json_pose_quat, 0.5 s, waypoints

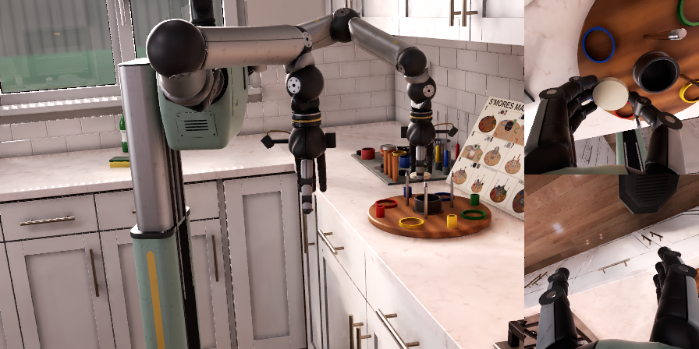R 338 -359 192, 0 0 -100, 0 100 0, 126, tips 0 -75 145, 23 74 147, 0 74 147, -23 74 147. L 606 117 105, -1 3 -100, -12 -99 -3, 51, tips 0 33 145, 23 -29 146, 0 -36 147, -23 -29 146. Base. Camera 448 -1605 573, -16 95 -26, 99 15 -7
{"right": {"position": [0.338, -0.359, 0.192], "rotation": [0.001, -0.001, -1.000, 0.000], "gripper": 0.126, "thumb": [0.000, -0.075, 0.145], "index": [0.023, 0.074, 0.147], "middle": [0.000, 0.074, 0.147], "ring": [-0.023, 0.074, 0.147]}, "left": {"position": [0.606, 0.117, 0.105], "rotation": [0.014, -0.998, 0.059, 0.006], "gripper": 0.051, "thumb": [0.000, 0.033, 0.145], "index": [0.023, -0.029, 0.146], "middle": [0.000, -0.036, 0.147], "ring": [-0.023, -0.029, 0.146]}, "base": [0.000, 0.000, 0.000]}

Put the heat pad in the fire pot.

{"left": {"position": [0.617, 0.030, 0.081], "rotation": [0.013, -0.964, 0.267, 0.001], "gripper": 0.037, "thumb": [0.000, 0.028, 0.144], "middle": [0.000, -0.028, 0.146]}, "base": [0.000, 0.001, 0.000]}
